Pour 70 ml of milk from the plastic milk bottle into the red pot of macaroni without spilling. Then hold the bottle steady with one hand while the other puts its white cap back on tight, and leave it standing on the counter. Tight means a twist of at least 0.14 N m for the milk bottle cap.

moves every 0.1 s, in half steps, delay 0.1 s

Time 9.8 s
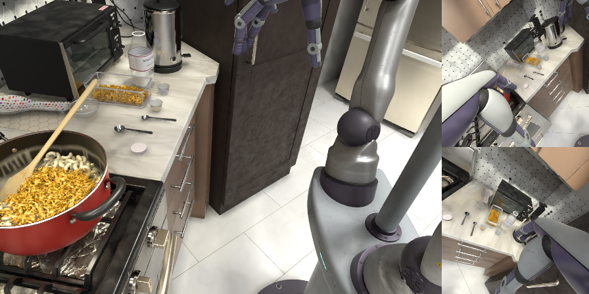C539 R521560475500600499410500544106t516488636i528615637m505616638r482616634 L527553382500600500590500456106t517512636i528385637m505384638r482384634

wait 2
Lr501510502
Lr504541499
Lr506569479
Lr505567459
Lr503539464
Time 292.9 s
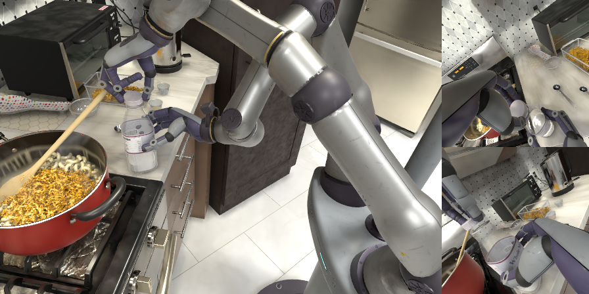C539 R458621405412535468466500594061t518510637i526588638m506587638r485585634 L456590404501600501600499500034t517475637i525424638m505424638r489472570

Rt499509500i500495500 L500502500502500502500
Rt499508500i501496500 L502502500504500506500
Ri501495500m500496499 L502500500506500508500
Ri501495500 L502500500506500508500t500480495i500509498
Rt499510500i500494500 L502500498506500506500
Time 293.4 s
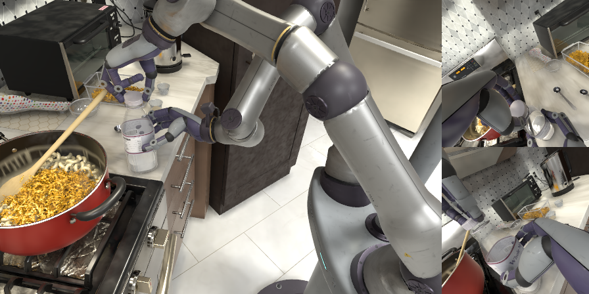C539 R458621405412535468466500594062t518509637i526588638m505587638r485585634 L456590404496600505600504500034t516474637i525424638m505424638r489472570

Rt499511499i500493499m500495499 L502498500504500506500
Rt499512499i500493499
Rt499513499i500493499 L500500500502500502500
Rt499511500i500494500 L500500500
Rt498510500i501495500
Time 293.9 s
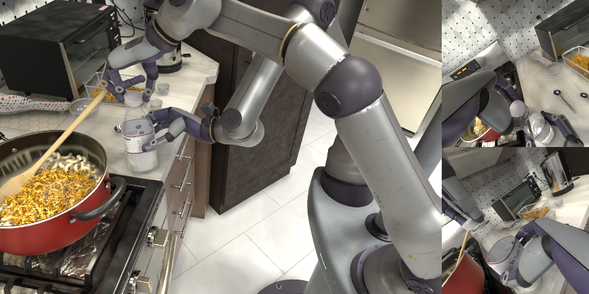C539 R458621405412535468466500594061t517509637i526588638m506587638r485585634 L456590404494600508600506500034t515474637i525424638m506424638r489472570

Rt498508500i501496500m500496499
Ri501495499 Lt501486497i500506499m500507498
Rt499509499i501494499 Li500506499
Rt499511499i500494499 Li500506498
Ri500493500m500495499 Li500506498m500508497
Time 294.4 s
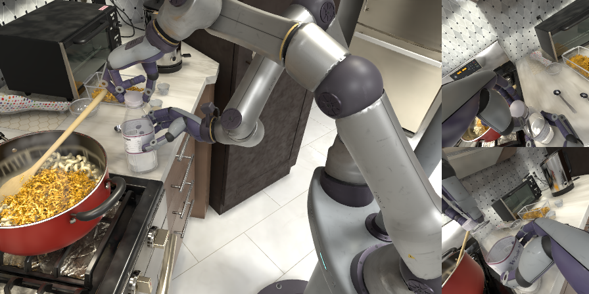C539 R458621405412535468466500594062t517509637i526588638m505587638r485585634 L456590404494600508600506500034t515474637i525424638m505423638r489472570

Ri501494500 L498498500496500498500
Rt498509500i501495500 L496498502494500496500
Rt498508500i501496500m499496499 L496500504494500494500t502485497i500506499
Rt498507500i501496500 L498500502494500494500t502486497i500506499
Ri501496499 L498500502494500494500t502485497i500506499
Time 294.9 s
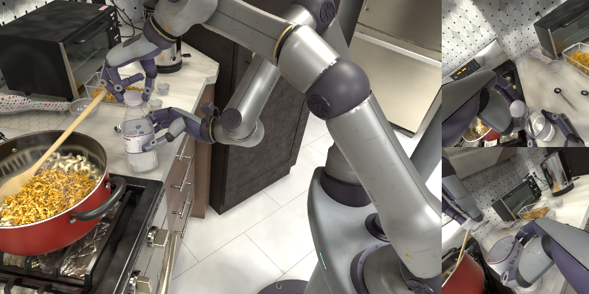C539 R458621405412535468466500594062t517509637i526588638m505587638r485585634 L456590404497600503600503500034t516475637i525424637m505424638r489472570

Rt498509500i500495499 L500500502494500494500t502483496i500507498m500509497
Rt499510500i500494499 L500500502496500496500t502480495i500508498m500510496
Rt499512500i500493500 L498500502496500498500t502479495i500509498
Ri500493500m500495499 Lt502483496i500507499m500509497
Rt498513499i500493499 L500502500t502485497i500506499m500507498
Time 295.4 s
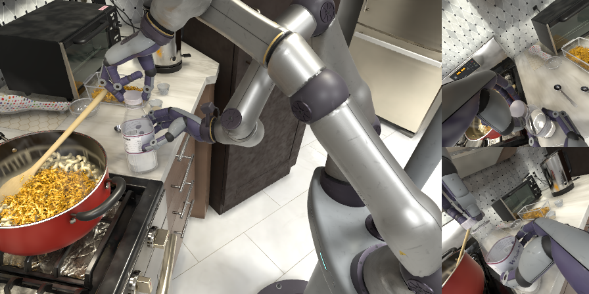C539 R458621405412535468466500594062t518509637i526588638m506587638r485585634 L456590404500600499600500500034t516475637i525424637m506424637r489472570

Ri500493499 Lt502486497i500505499
Rt498512499i500493499 L500502500
L500504500
Rt498509500i501494500
Rt498508500i501496500
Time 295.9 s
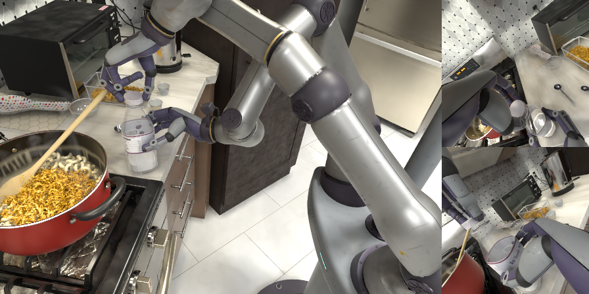C539 R458621405412535468466500594061t517510637i526588638m506587638r485585634 L456590404500600499600500500034t516475637i525424638m505424638r489472570

Rt498507500i501496500m500496499 Lt501484496i500507498m500508497
Rt498508500i501495500 Lt501481496i500508498m500509497
Rt498510499i501494499 Lt502479495i500509498m500510497
Rt499512499i500493499m500495499
Rt499513499i500493499
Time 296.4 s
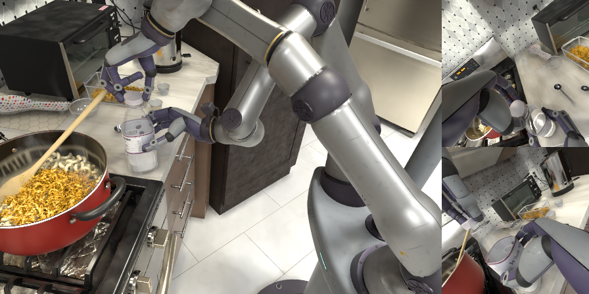C539 R458621405412535468466500594062t517509637i526588638m506587638r485585634 L456590404500600499600500500034t516475637i525424637m506424638r489472570

Rt498512500i500494500
Rt498510500i501495500
Rt498508500i501496500m499496499
Ri501496500 L498504500500502498500
Rt498509499i501495499 L498502500500504498500
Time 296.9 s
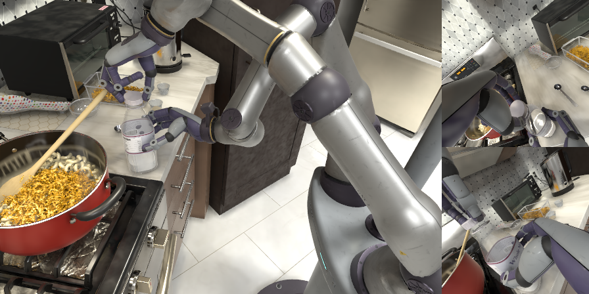C539 R458621405412535468466500594062t517509637i526588638m506587638r485585634 L456590404501600499600499499034t516475637i525424637m505424638r489472570

Rt498510499i501494499
Rt498511499i501494499 L500504502500504498500
Ri501494500 L500502502
Rt498509500i501495500 L500502500498504498500
Rt498507500i501496500 L500502500498506500500
